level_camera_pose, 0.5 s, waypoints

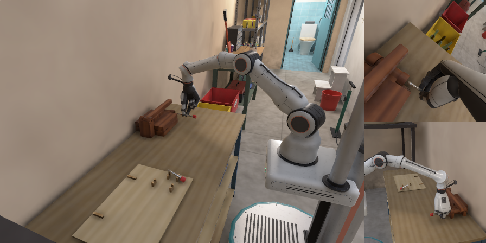R -2 650 1344, -19 87 -46, 35 50 80, 3, tips 22 54 176, 34 79 178, 10 79 177, -14 60 79, -31 59 72. Base. Camera 710, -1 47 88, 100 3 0
R499663586481587454535550580003t500500500i500500500m500500500r500500500l500500500 B500500500

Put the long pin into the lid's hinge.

R497662587481587454535550579000t504534485i496483493m498485492l501500500
